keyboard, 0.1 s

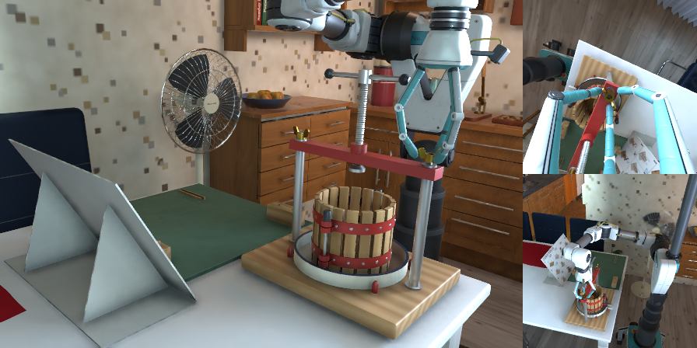R 297 180 782, -2 100 0, -76 -1 -64, 35, tips 0 -24 199, 21 12 200, -20 12 199. Base. Camera 1234, 1 28 96, 100 -2 0

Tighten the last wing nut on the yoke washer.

> r2 s3 q6 z7 thumb 0 3 0 index -2 -2 0 middle 3 -2 0
